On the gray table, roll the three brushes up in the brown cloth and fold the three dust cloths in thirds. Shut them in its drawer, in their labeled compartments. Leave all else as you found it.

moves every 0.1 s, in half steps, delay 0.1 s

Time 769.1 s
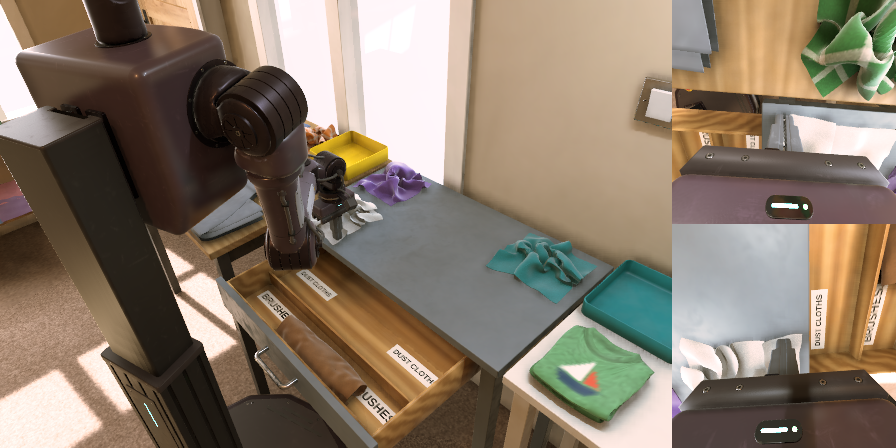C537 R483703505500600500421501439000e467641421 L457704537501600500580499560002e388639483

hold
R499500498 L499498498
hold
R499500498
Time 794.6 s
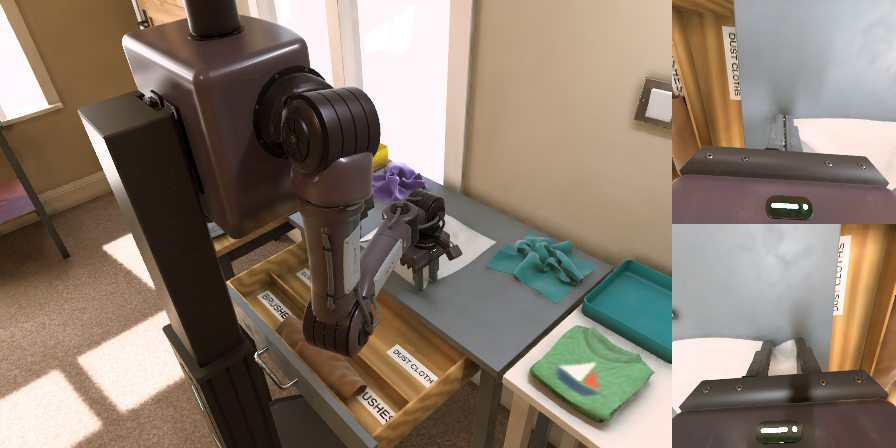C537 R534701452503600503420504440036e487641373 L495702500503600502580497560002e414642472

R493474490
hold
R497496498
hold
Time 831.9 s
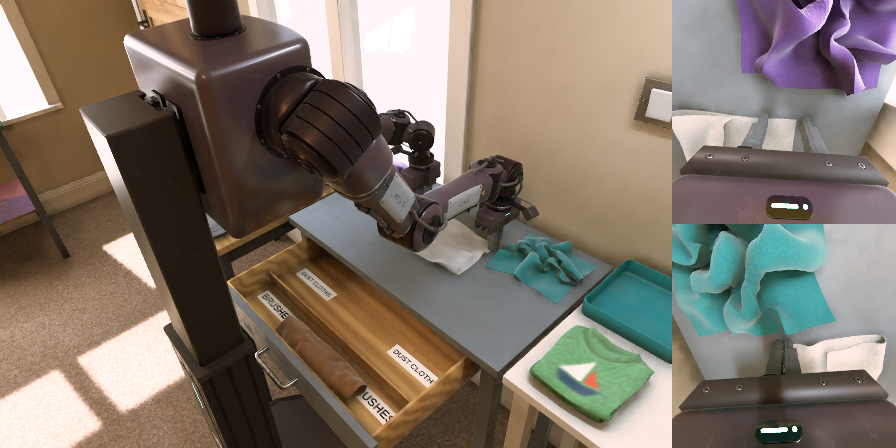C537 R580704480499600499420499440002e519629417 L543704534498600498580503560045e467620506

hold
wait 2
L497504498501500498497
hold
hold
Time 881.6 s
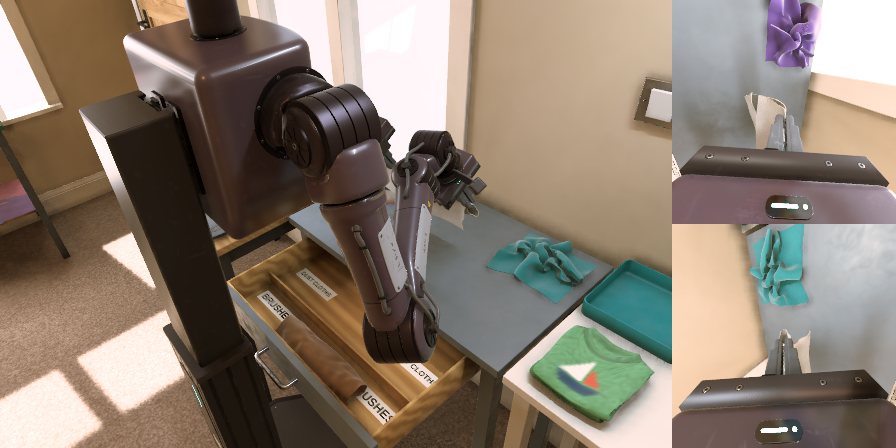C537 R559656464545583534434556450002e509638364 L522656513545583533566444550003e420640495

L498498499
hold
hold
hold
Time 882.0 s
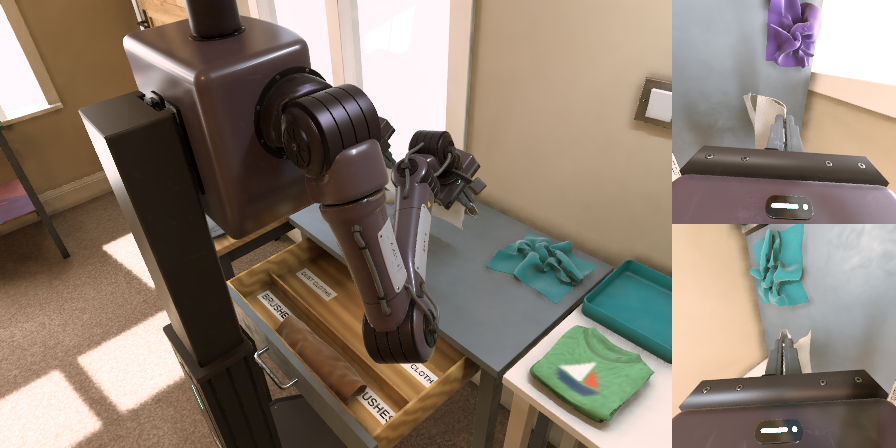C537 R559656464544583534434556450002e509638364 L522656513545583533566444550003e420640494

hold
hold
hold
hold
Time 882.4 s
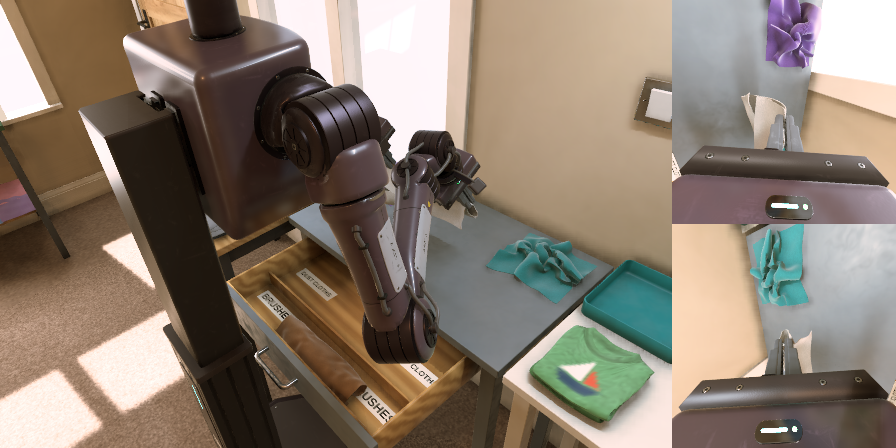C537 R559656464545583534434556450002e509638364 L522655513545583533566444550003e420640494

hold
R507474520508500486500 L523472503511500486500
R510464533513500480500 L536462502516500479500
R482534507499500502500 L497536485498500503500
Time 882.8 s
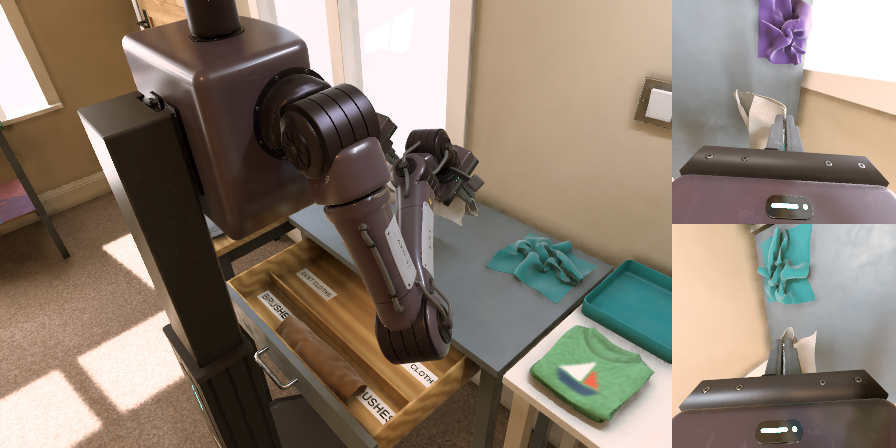C537 R560652467550578537438562453002e514636363 L525652513550578538562437547003e419637503

R453596479485500523500 L465596463482500524500
R494518505496500505500 L505518494498500503500
R550422540514498478500 L554422538516500479500
R517482508502498497500 L511482516502500497500
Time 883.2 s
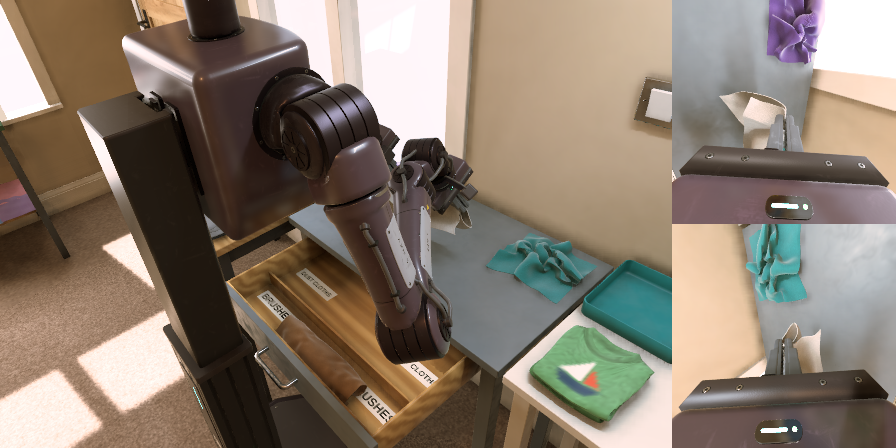C537 R561654470550578537438563452002e518635365 L528654514550578538562437547003e421632512

R452580454485500523500 L443578466483500522500
R459538451 L445536473489500514500
R507450480501500496500 L486450512502500497500
R524446501 L506448522505500494500
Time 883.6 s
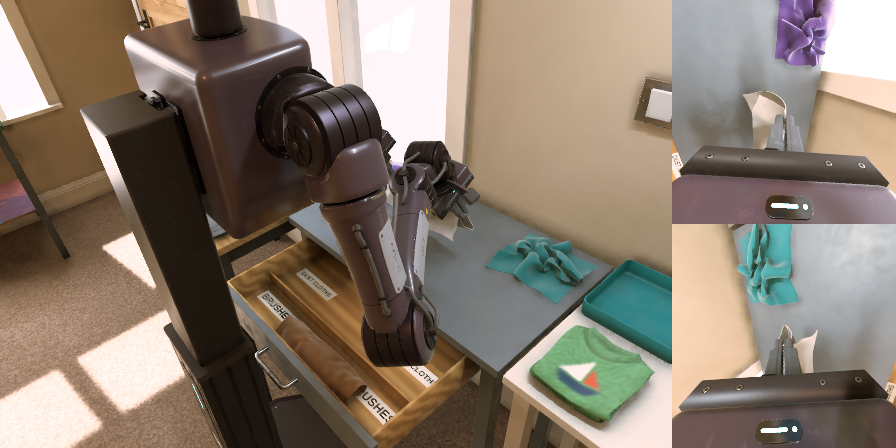C537 R556660464543584533433554449002e508638362 L521659511543584533567446550003e417637501

R514482505501500498500 L506484512
L504498505
hold
R495498496
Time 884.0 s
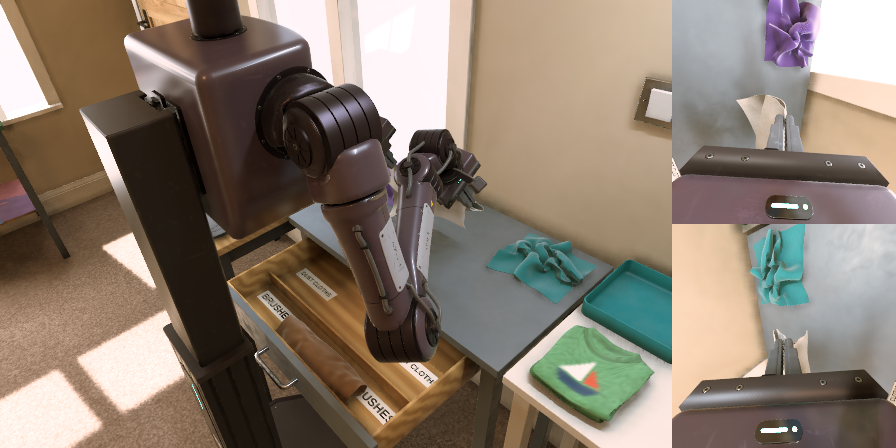C537 R559656465545583534434556449002e510638364 L522656514545583534566444550003e420639496

hold
L497498498
R498500499 L497498498
hold
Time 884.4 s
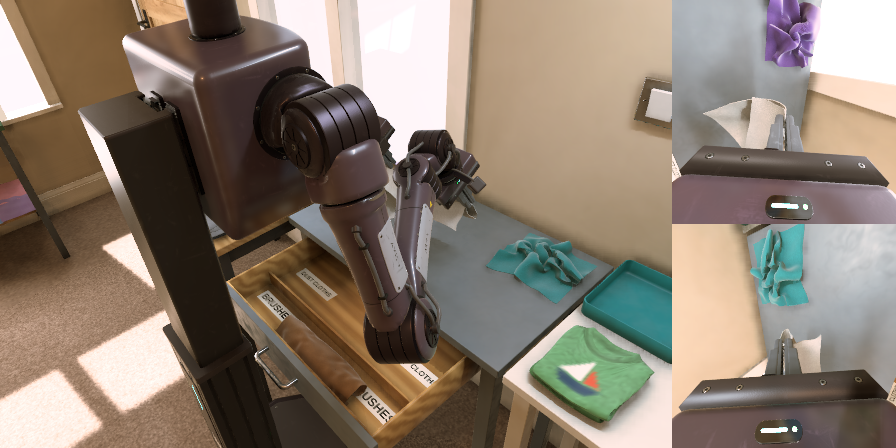C537 R559656464545583534434556449002e509638364 L522655513545583534566444550003e420639496

hold
hold
hold
hold
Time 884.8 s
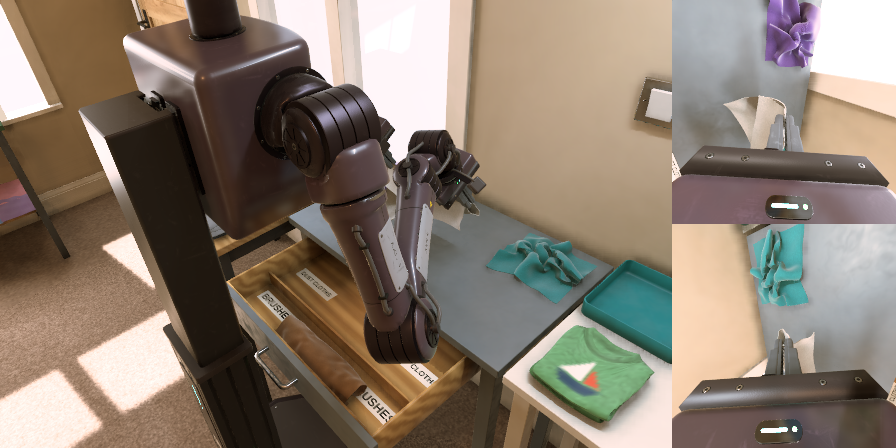C537 R559656464545583534434556449002e509638364 L522655513545583534566444550003e420639495

L498500499
hold
hold
hold
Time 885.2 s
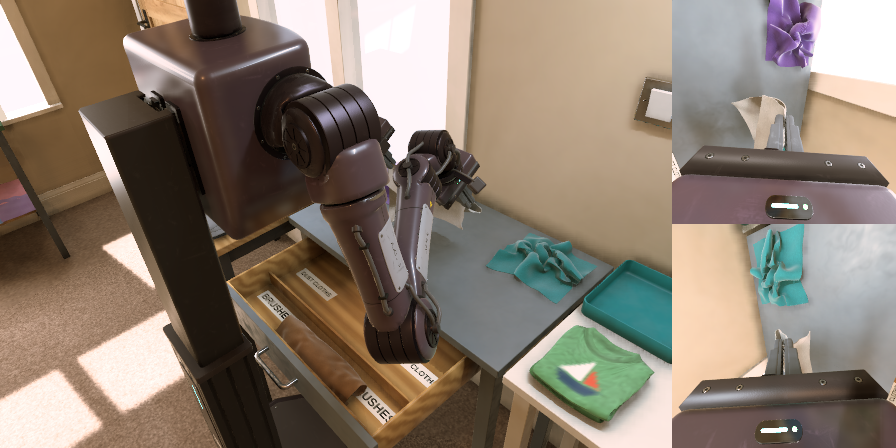C537 R559656464545583534434556449002e509638364 L522655513545583534566444550003e419639495

hold
hold
hold
hold
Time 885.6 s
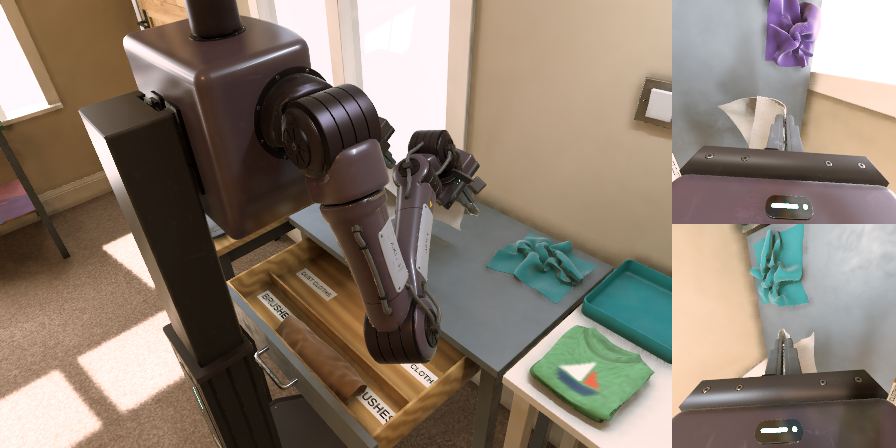C537 R559656464545583534434556449002e509638364 L522655513545583534566444550003e419639495

hold
hold
hold
hold
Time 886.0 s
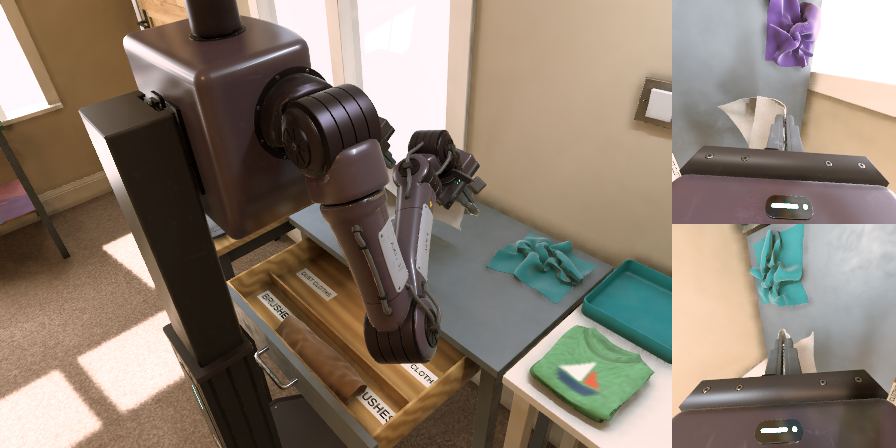C537 R559656464545583534434556449002e509638364 L522655513545583534566444550003e419639495

hold
hold
hold
R500518500496502505500 L502518501495500506500
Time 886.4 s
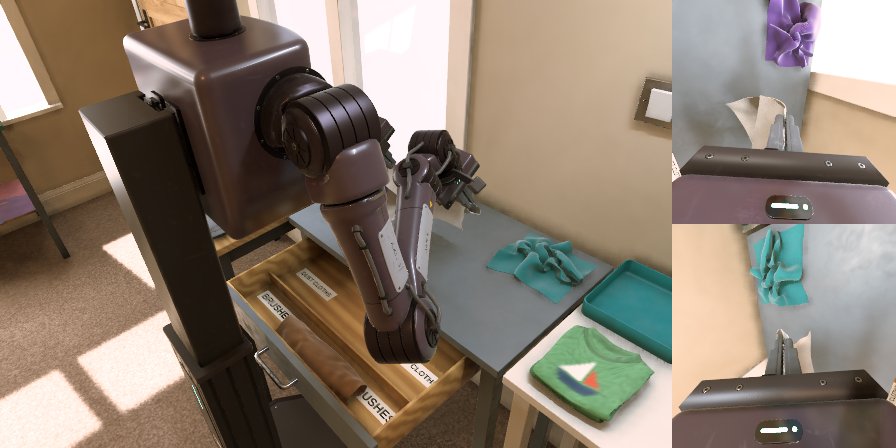C537 R559656464545583534434556449002e509638364 L522655513545583534566444550003e419639495

R503536502492502511500 L502538504490500513500
R505544504491500516500 L502546504491498516500
R505542504491500516500 L504544505491498516500
R505536506490500513500 L510538507490500513500
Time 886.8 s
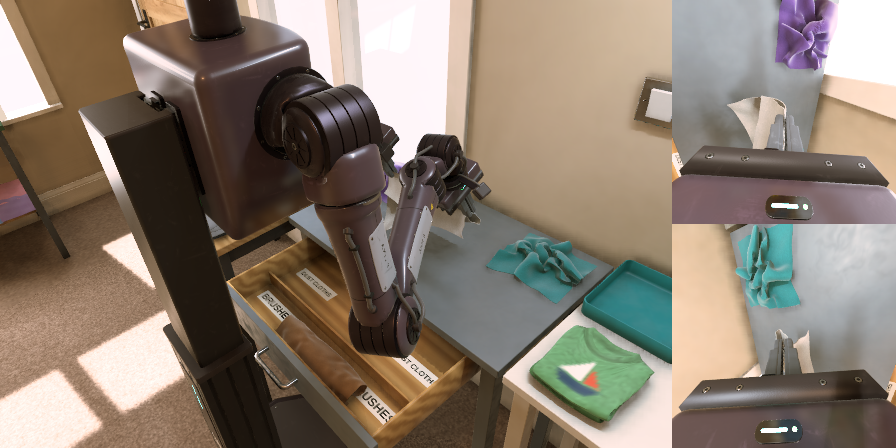C537 R560665465536589528428545447002e502641372 L523665514535589528571455554003e426641488

R512530511491500508500 L514532508492500511500
R516528512493500510500 L516528512493500510500
R519528512493500510500 L516526512494500508500
R516528512493500510500 L516526512494500508500
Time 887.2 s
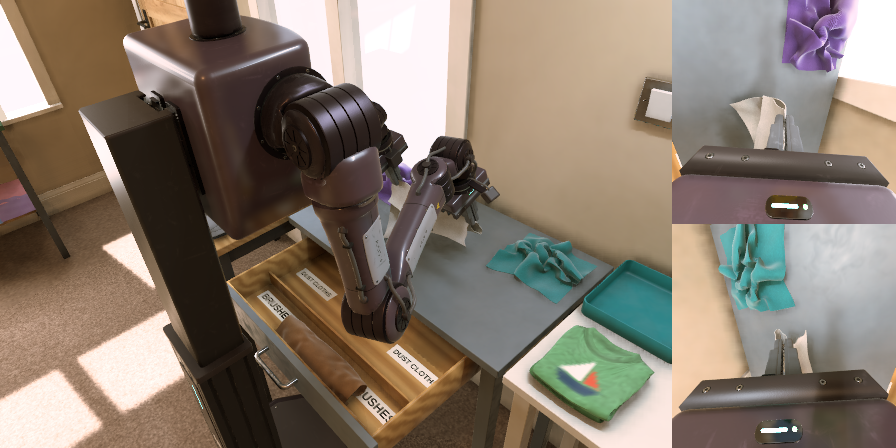C537 R563671468529593523426537444002e501642379 L526671516529593522574463556003e431641486

R516528512493500510500 L516528512493500510500
R518532513493500510500 L518532513493500510500
R519534515493500510500 L518534513493500510500
R520536513493502510500 L518536516492500511500
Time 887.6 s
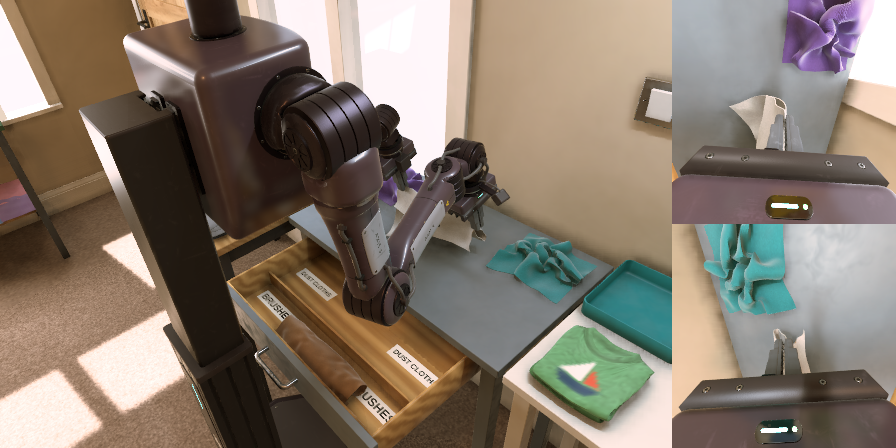C537 R568679471521596516423527442002e503642390 L531679520521596517577473558003e440639490

R519534515493500510500 L518534516492500511500
R519534515492500511500 L519534515493500510500
R519534515492500511500 L518534513493500510500
R518532513493500510500 L516532515493500510500
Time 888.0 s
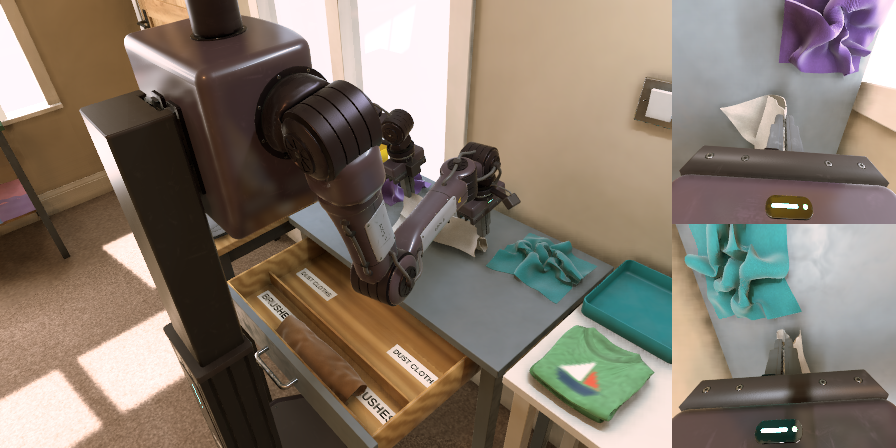C537 R572687475513599510421516441002e507639399 L535688524513599510579484560003e448636495

R516528512494500508500 L516528512494500508500
R516526512494500508500 L517528511494500508500
R516528512494500508500 L517528511494500508500
R516528512494500508500 L516526512494500508500
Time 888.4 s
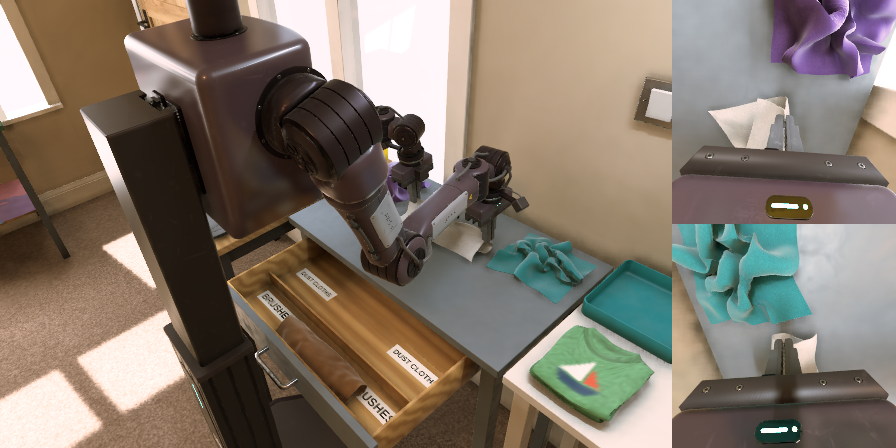C537 R576693477507600505420509440002e511637405 L539694526507600506579491560003e453632498

R518528513494500508500 L518526513492500507500
R522528514494500508500 L520528513491500508500
R522526514494500508500 L521526516493500510500
R513514510496500505500 L512514511
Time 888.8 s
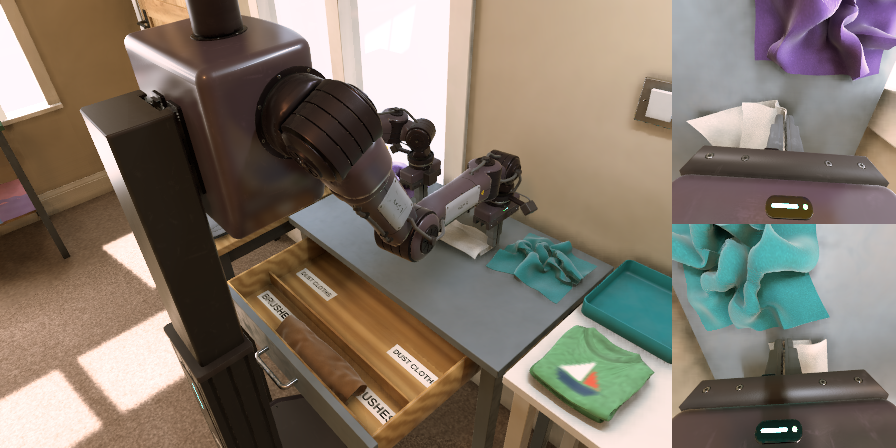C537 R581701481500600500420499440002e520629416 L544701530499600499580502560003e466622504

R503502502499500502500
hold
hold
R497498498
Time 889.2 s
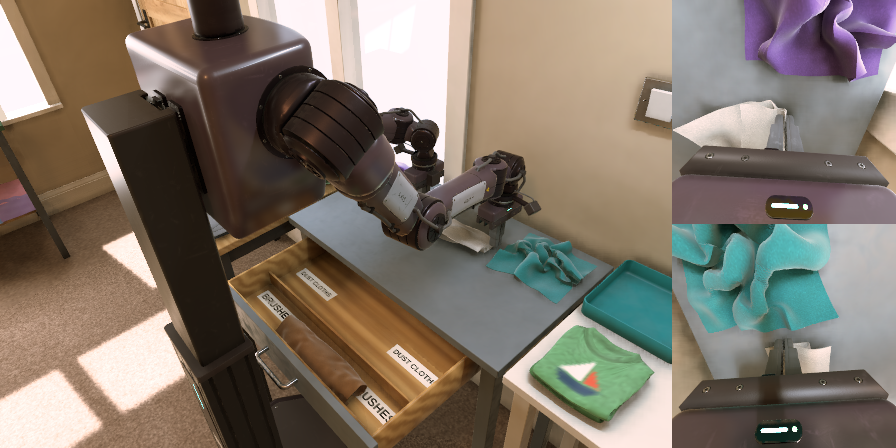C537 R582701482499600499420499440002e521628417 L544702531499600499580502560003e466621505

hold
R500498500 L502498501
R500498500 L502498501
hold
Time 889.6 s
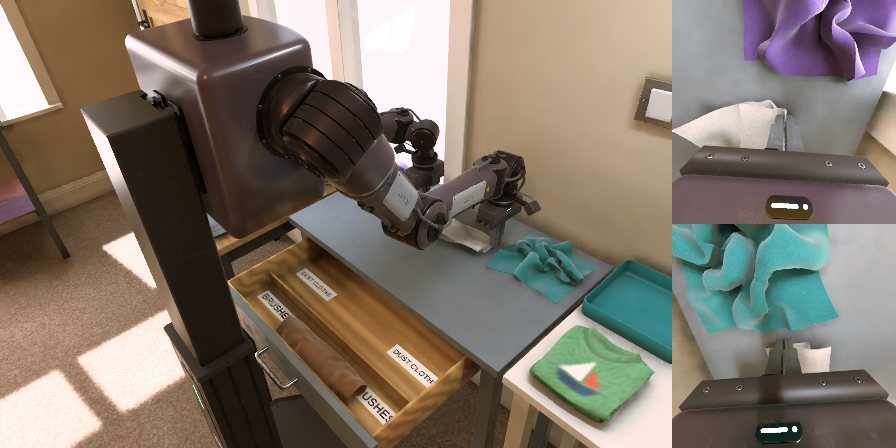C537 R582702482499600499420498440002e521628417 L545702531499600499580502560003e467620505

hold
R498494496500500500523
R496492495
R496490495
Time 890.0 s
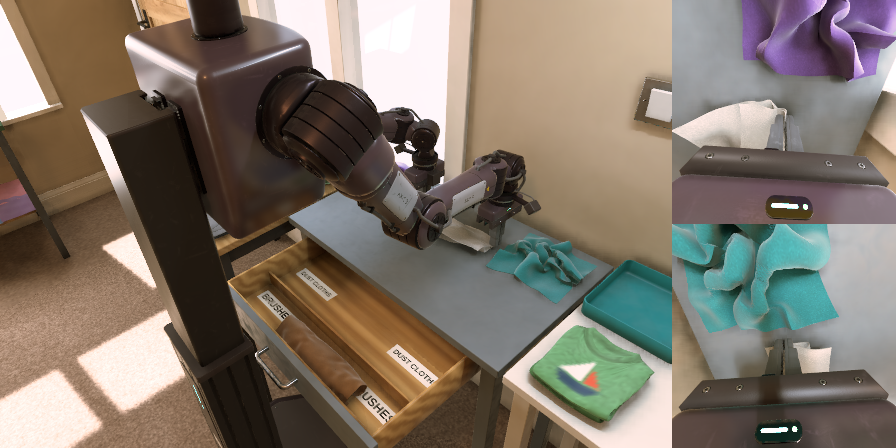C537 R582701482499600499420498440002e521628417 L545702531499600499580502560003e467620505

R497490498
R498484499
R498478499
R497470500501500498500
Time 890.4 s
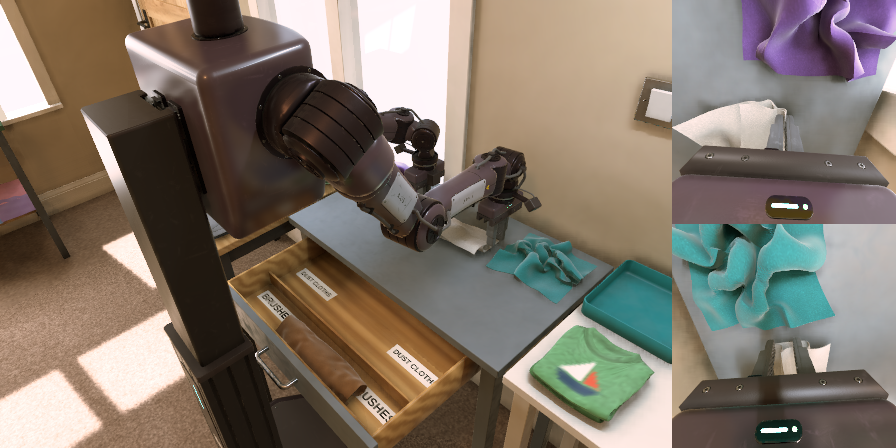C537 R582698482499600499420498440025e521629417 L545702531499600499580502560003e467620505

R495466506502500497500
R488470516504500495500
R483478522505500494500
R486488515 L497498498
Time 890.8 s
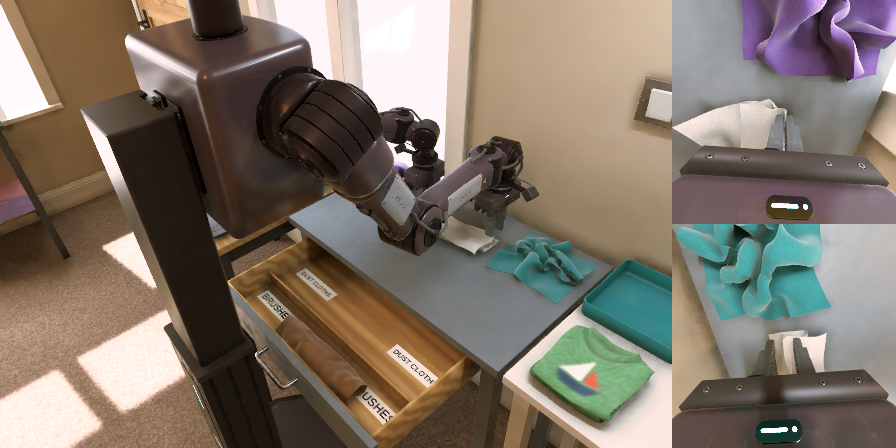C537 R580692485502600502420503440025e519630416 L545702531499600499580502560003e467620505

hold
hold
hold
hold
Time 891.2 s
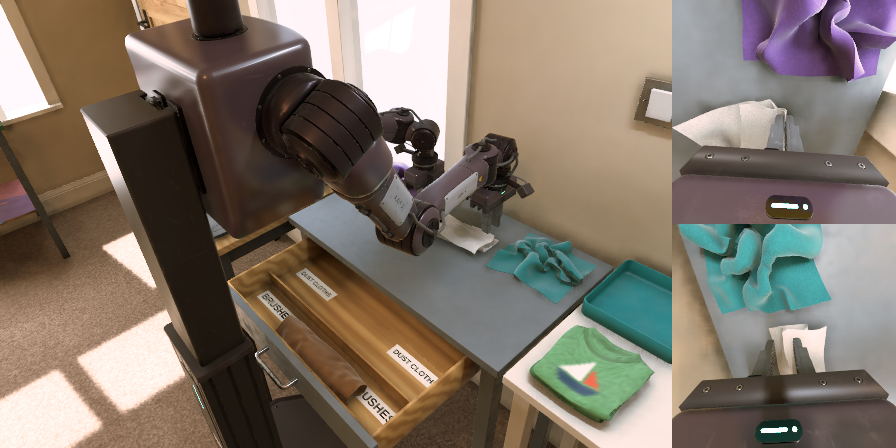C537 R579692486503600502420503440025e518630416 L545702531499600499580502560003e467620505

hold
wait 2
R488494486507500490497
R477492475515500481500
R470490470517498478507
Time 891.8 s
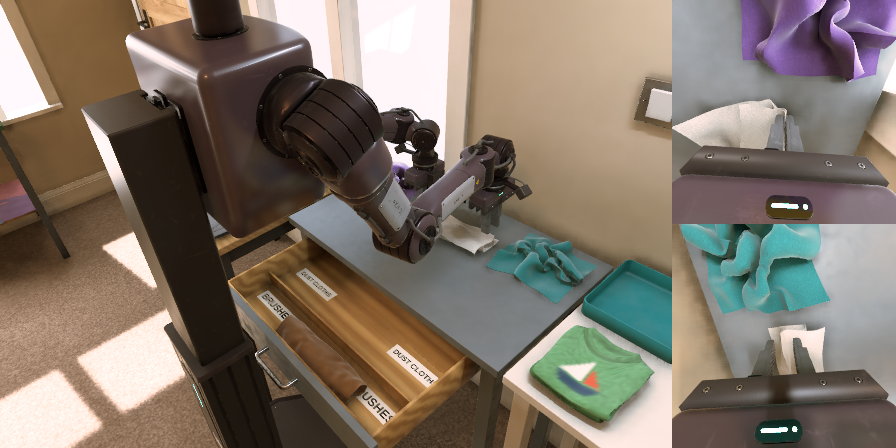C537 R577691484510599507421512440025e513635409 L545702531498600499580502560003e467620505

R472488471517498478500e453532439
R472492474517500478500
R474494475517500478500
R477500477518500476500
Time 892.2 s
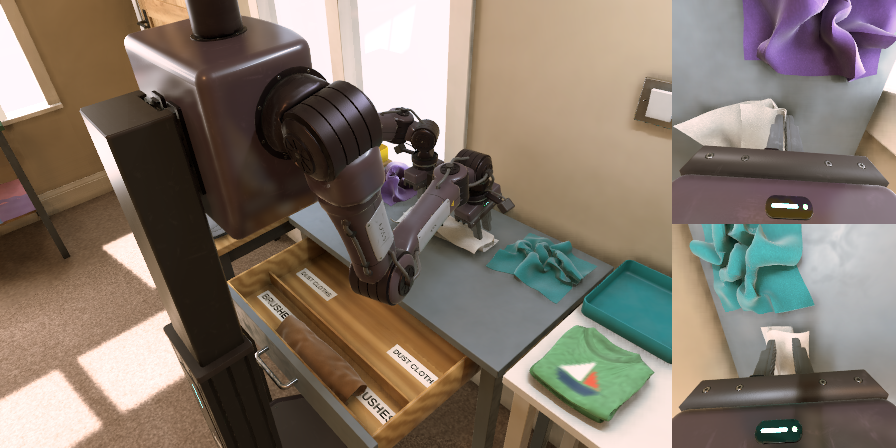C537 R572689478524595519424531442022e505640397 L545702531499600499580502560003e467620505

R480508480519500475500
R479514481519500475500
R479512481521500473500
R479512481521500473500
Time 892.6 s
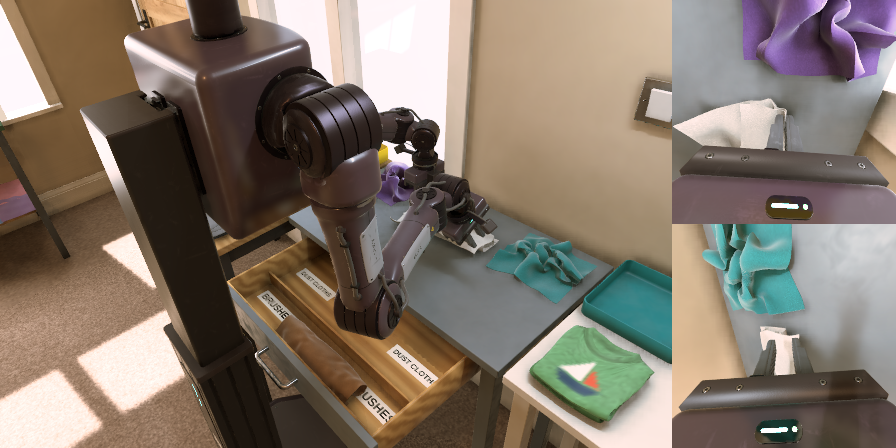C537 R567691474542585532432552449022e498642381 L545702531499600499580502560003e467620505

R479512481519500475500
R485516486516500479500
R492522494513500482500
R497526498512500484500
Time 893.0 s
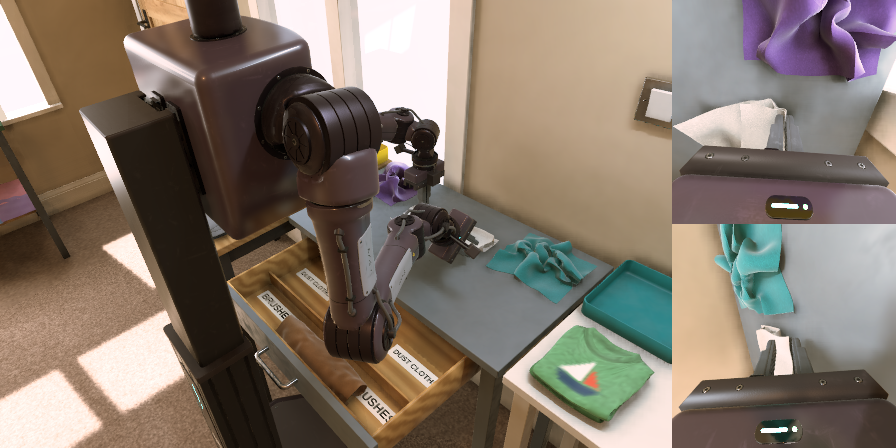C537 R564694471556572542443570457022e494641369 L545702531499600499580502560003e467620505

R498524499511500486500
R510516507
R519512515
R516504512
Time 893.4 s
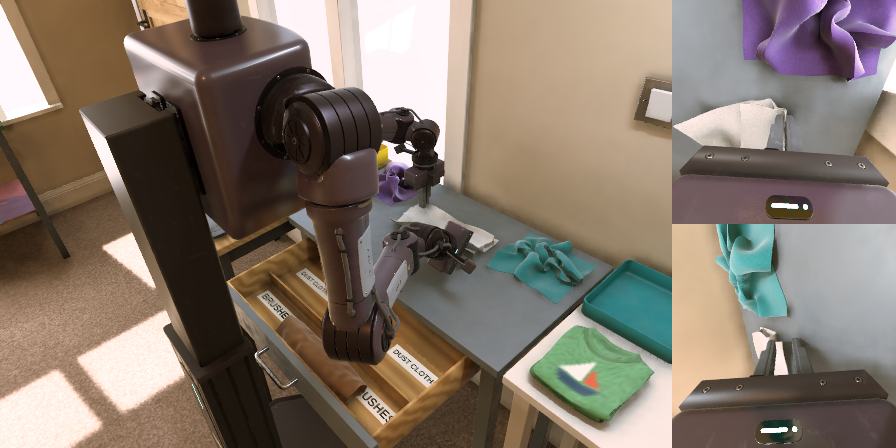C537 R565699472561564547449577461022e493641368 L545702531499600499580502560003e468620505

hold
hold
hold
hold
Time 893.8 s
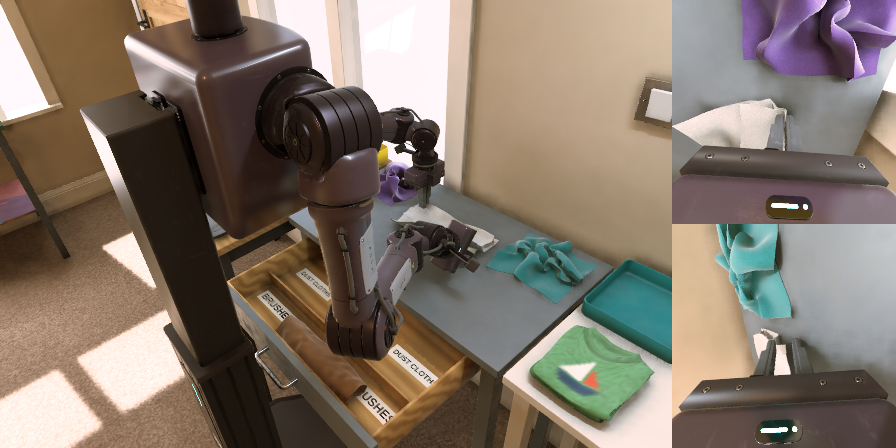C537 R567700473561564546449577461022e495641370 L545702531499600499580502560003e467620505

hold
R505500506
R512500511e503502520
R513500512501500498500
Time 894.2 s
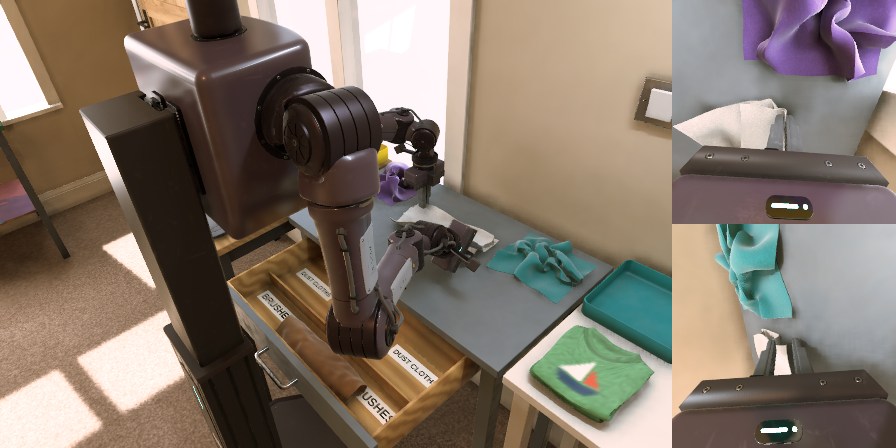C537 R568700474561564546449577461022e495642372 L545702531499600499580502560003e467620505

R510500510
R505498506
hold
hold
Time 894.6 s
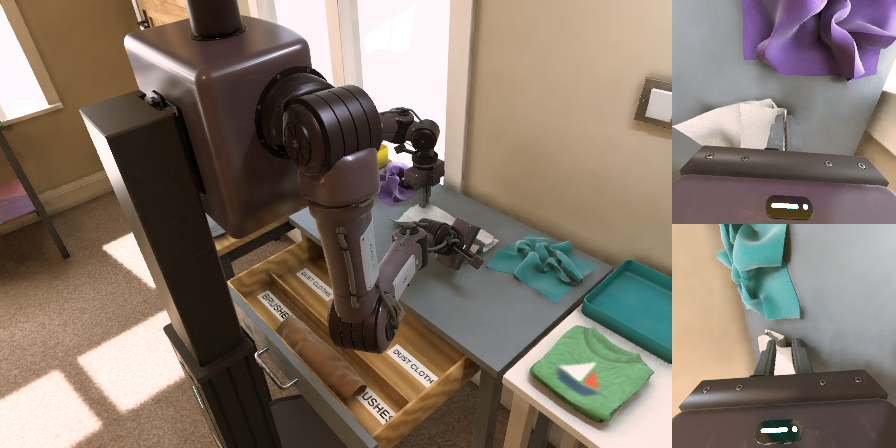C537 R570700476561564547449577461022e496642374 L545702531499600499580502560003e468620505

hold
R497500498500500500496
hold
R498498499
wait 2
R498498499500500500496
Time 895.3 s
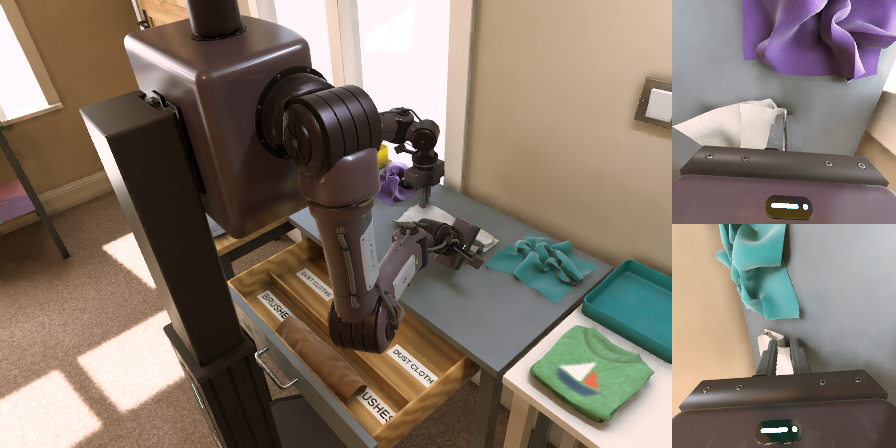C537 R570700476561564547449577461018e496642374 L545702531499600499580502560003e467620505

hold
R498498499500500500496
hold
R498500499500500500497
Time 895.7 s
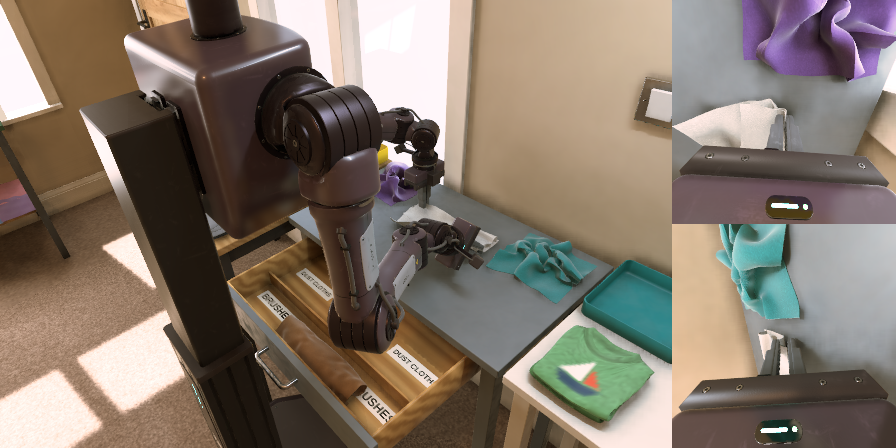C537 R570700476561564547449577461010e496642374 L545702531499600499580502560003e467620505

hold
R500498500500500500497
hold
R498498499
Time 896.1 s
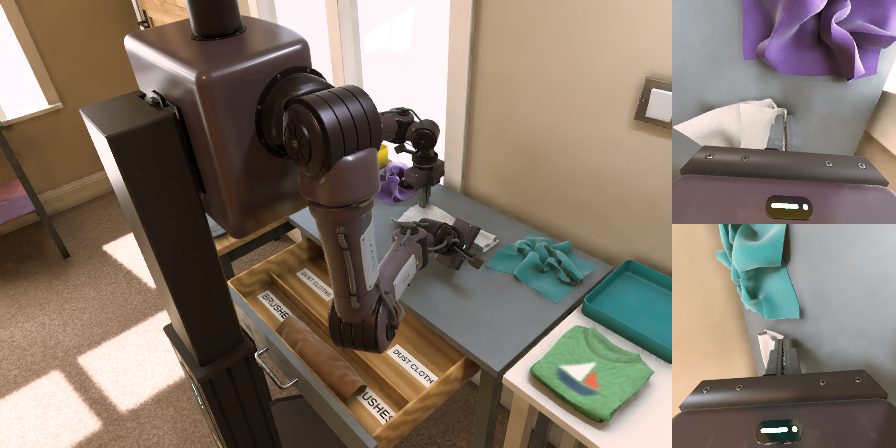C537 R570700476561564546449577461001e496642374 L545702531499600499580502560003e467620505

hold
hold
R498498499500500500505
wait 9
R498500499
hold
hold
hold
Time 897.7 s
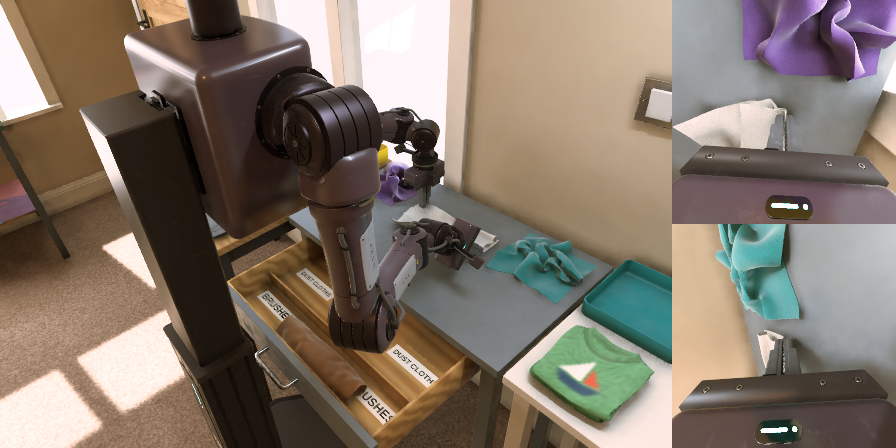C537 R570700476561564546449577461002e496642374 L545702531499600499580502560003e467620505

R502478504 L495490496501500498500
R505456506499500502500 L492482494504500495500
R507446508498500503500 L490480493504500495500
R505446506498500503500 L490480493504500495500
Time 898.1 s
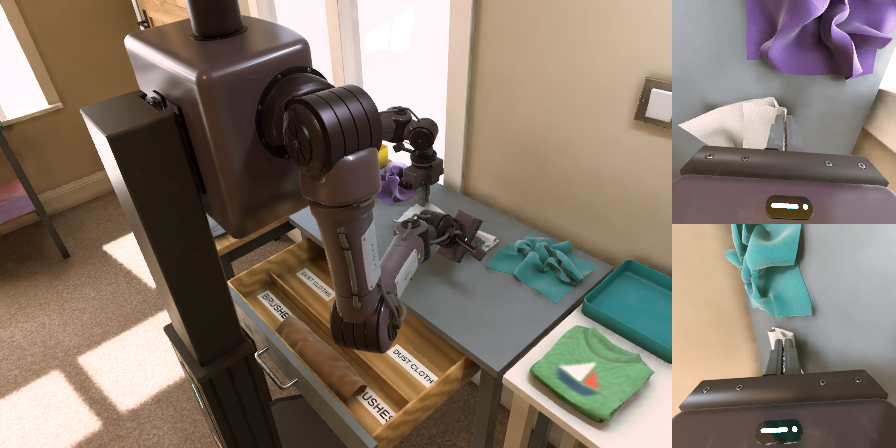C537 R571694477560565546448576461002e496642374 L544700530501600501580499560003e465622505

R503444502 L487472490505500494500
R497440498 L482462487507500490500
R491438496 L479456484507500490500
R491438496 L478456483507500490500
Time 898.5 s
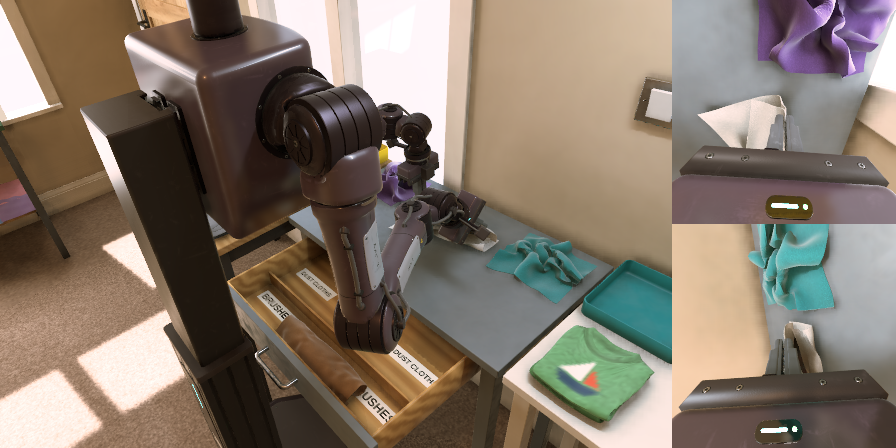C537 R571680477559566546447575460002e498641372 L541692528508600506579490560003e456630500

R491440496e505500504 L479458484506500492500
R491440496e506500505 L481458485507500490500
R486440492e511498498 L476452482510500487500
R481438485500500497500e516496492 L470448477511500486500
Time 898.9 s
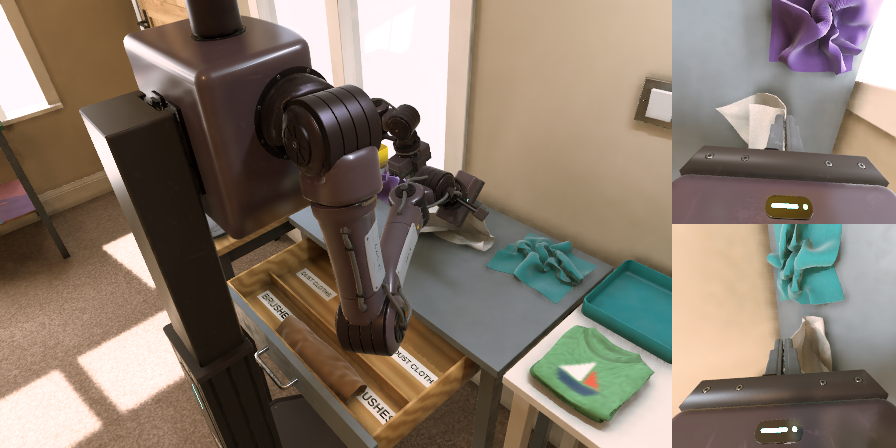C537 R569669476559566546447575460002e499641372 L537683525515598511578481559003e451634496

R476438482 L468446476512500484500
R475438483502500497500 L468448476513500482500
R478438486 L468448476512500484500
R478442486501502498500 L470448477512500484500
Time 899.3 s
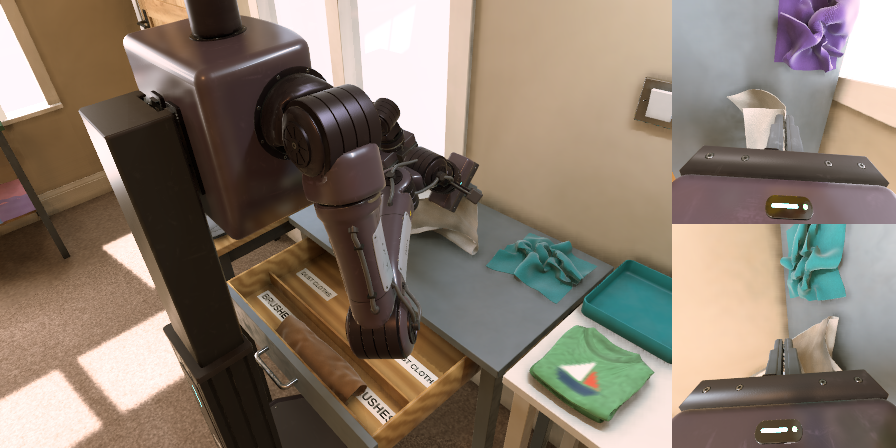C537 R564655473561565546449576461002e503640368 L530672520527594520575466557003e440639489

R479450484502502497500 L472456481512500484500
R479458484504500495500 L473464482511500486500
R478462483502500494500e523494503 L476466482511500486500
R478464483502500494500e518498513 L476464482511500486500e452490549
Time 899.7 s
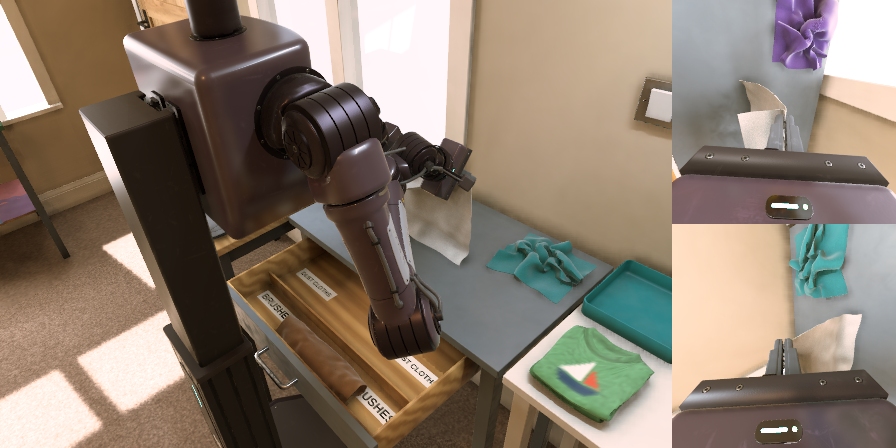C537 R559644469563562548451579463002e512638367 L524661515539587530569451553003e425640491

R477464485504500495500e500506520 L475466481511500486500e454484553
R479466484504500495500e480512523 L476468482510500487500
R486480489e481508518 L484480488506500492500
R495492496
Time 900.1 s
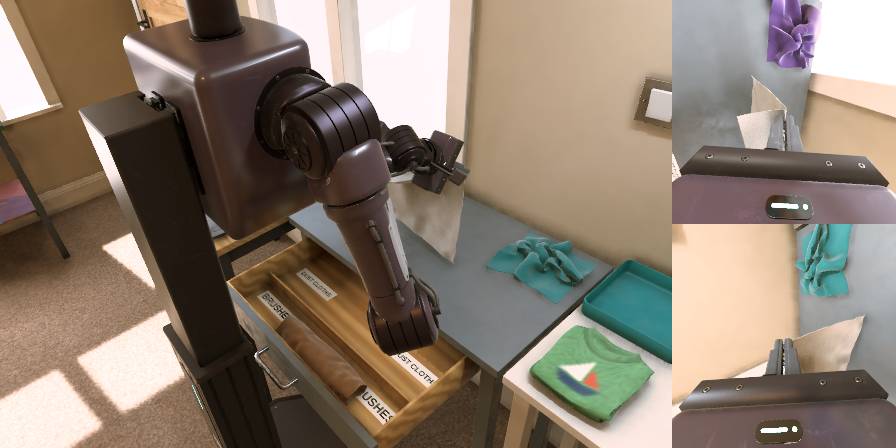C537 R555637466564559549454581464002e510639371 L519655512546581536565441549003e417637502

hold
L501500498
hold
hold
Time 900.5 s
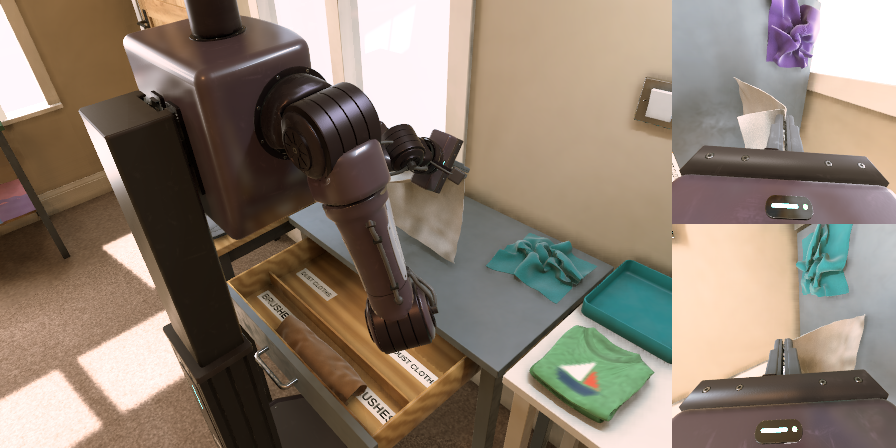C537 R556637466564559549453581464002e510639371 L520655512546581536565442549003e417637502

R495498496
R495498496 L496498499
hold
hold
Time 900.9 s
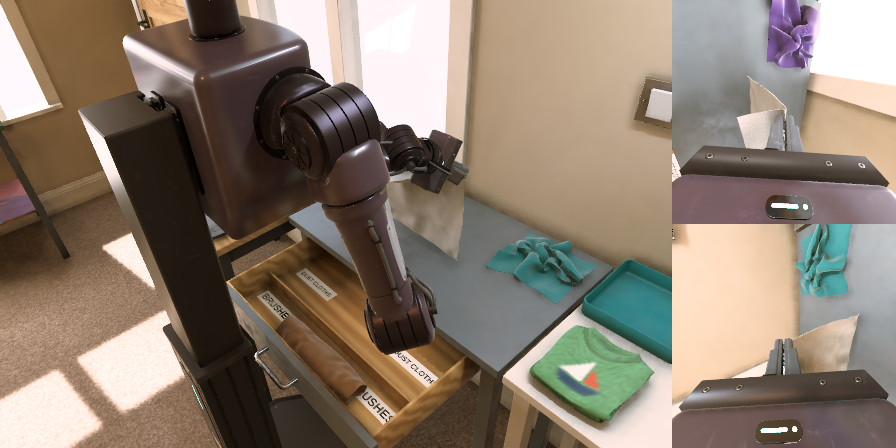C537 R555637466564559549454581464002e510639371 L519655512546581536565441549003e416637501

hold
hold
hold
hold
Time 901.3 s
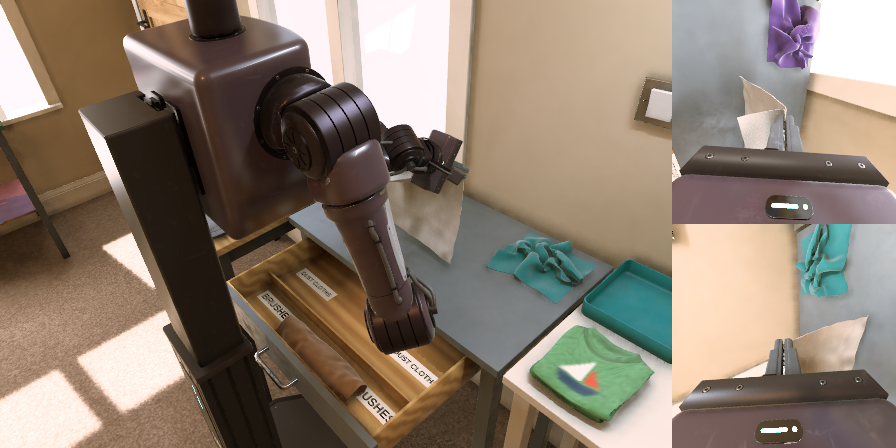C537 R555637466564559549454581464002e510639371 L519655512546581536565441549003e416637501

hold
hold
hold
hold
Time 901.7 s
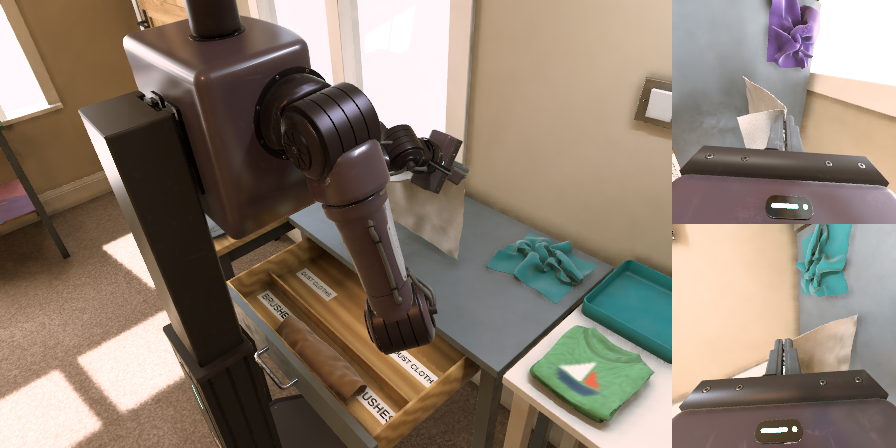C537 R555637466564559549453581464002e510639371 L519655512546581536565441549003e416637501

hold
hold
hold
hold
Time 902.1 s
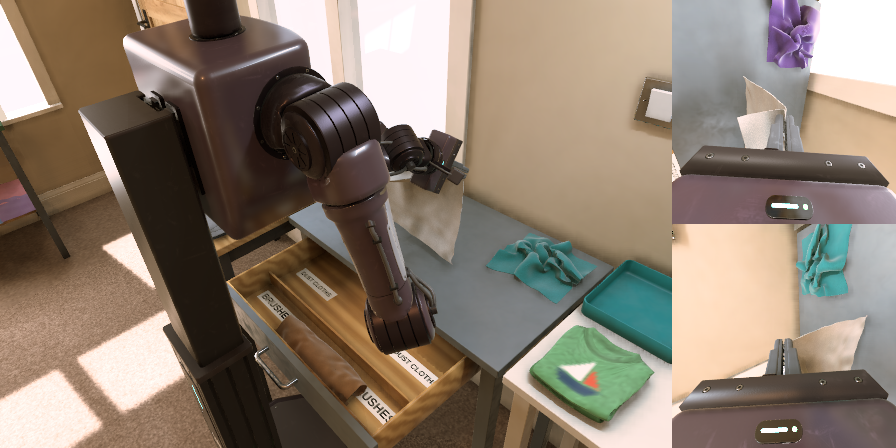C537 R555637466564559549453581464002e510639371 L519655512546581536565441549003e416637501

hold
hold
hold
hold
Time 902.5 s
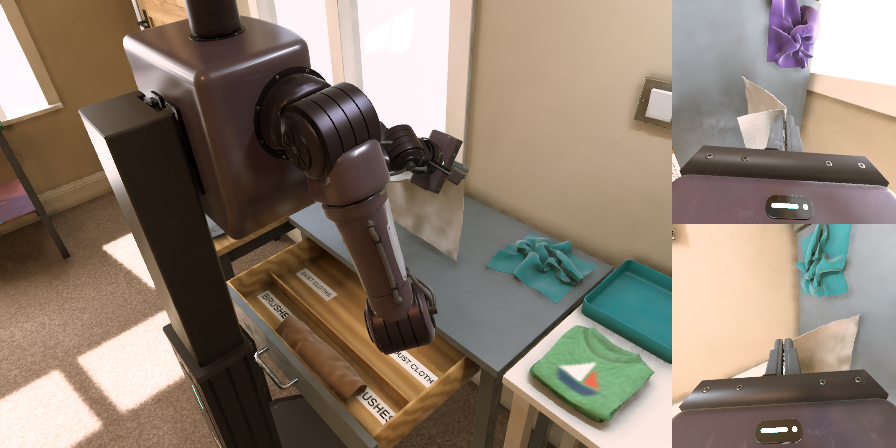C537 R555637466564559549453581464002e510639371 L519655512546581536565441549003e416637501

hold
hold
hold
hold
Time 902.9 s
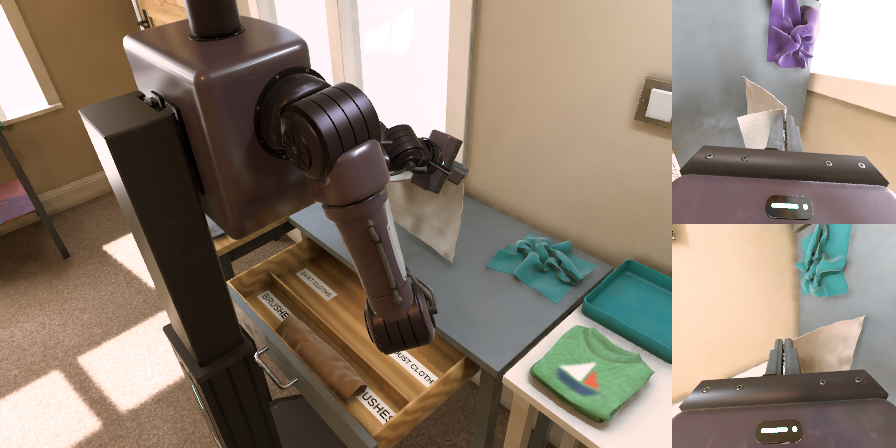C537 R555637466564559549453581464002e510639371 L519655512546581536565441549003e416637501

hold
hold
hold
hold
